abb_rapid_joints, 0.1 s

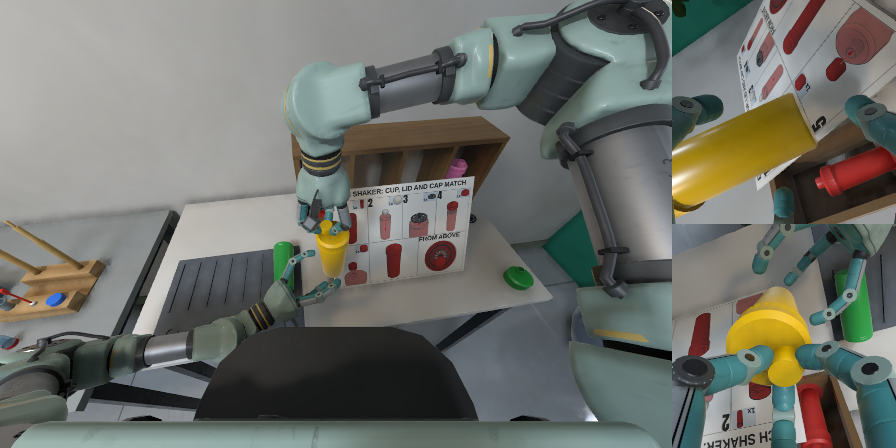R joints 115 10 -101 107 137 -94 69, 409 21 1098, 5 -1 -100, 63 78 2, 20, tips 0 -17 146, 16 9 146, -16 9 146. L joints 27 50 -81 127 100 31 -80, 385 34 939, 62 -78 -1, -1 1 -100, 100, tips 0 58 147, 50 -29 147, -50 -29 147. Torso joints 411. Base. Head 0 48. Camera 104 2 1444, 67 0 -75, 0 -100 0
T_ROB_R: MoveAbsJ [114.7,10.2,-100.7,106.7,137.2,-94.2,69.5], vmax, fine, tool0;
T_ROB_R: g_MoveTo 19.8;
T_ROB_R: Set_thumb [0.0,-17.4,145.8];
T_ROB_R: Set_index [15.9,9.0,145.8];
T_ROB_R: Set_middle [-15.8,8.7,145.8];
T_ROB_L: MoveAbsJ [27.0,50.4,-81.3,126.7,100.1,31.5,-79.8], vmax, fine, tool0;
T_ROB_L: g_MoveTo 99.9;
T_ROB_L: Set_thumb [0.0,57.9,146.8];
T_ROB_L: Set_index [50.1,-28.6,146.5];
T_ROB_L: Set_middle [-50.5,-29.3,146.7];
Set_torso [411.3];
Set_base [0.0,0.0,0.0];
Set_head [0.0,48.0];

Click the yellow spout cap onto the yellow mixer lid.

T_ROB_R: MoveAbsJ [109.5,11.2,-94.3,107.7,137.0,-101.6,50.4], vmax, fine, tool0;
T_ROB_R: g_MoveTo 4.7;
T_ROB_R: Set_thumb [0.0,1.6,135.6];
T_ROB_R: Set_index [-8.6,-4.7,129.8];
T_ROB_R: Set_middle [9.4,-5.6,128.7];
T_ROB_L: MoveAbsJ [27.3,54.4,-77.6,127.8,99.7,22.5,-52.5], vmax, fine, tool0;
T_ROB_L: g_MoveTo 100.1;
T_ROB_L: Set_thumb [0.0,57.3,146.9];
T_ROB_L: Set_index [50.6,-28.8,146.2];
T_ROB_L: Set_middle [-50.2,-29.0,146.7];
Set_head [0.1,48.0];
